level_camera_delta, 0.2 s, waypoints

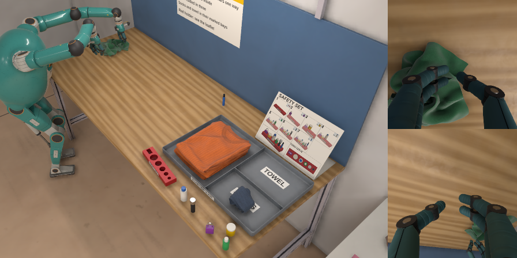R -662 1311 2205, 8 98 16, -84 -2 54, 23, tips 0 -21 146, 12 19 147, -12 20 146. L -557 1414 2562, 8 99 5, 54 0 -84, 13, tips 0 16 145, 12 -14 147, -12 -14 146. Base. Camera 1488, -1 68 74, 100 1 0

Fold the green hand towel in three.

R500500500500500500501t500500500i500500500m500500500 L502512500499500502513t500507500i500493500m500493500 B500500500
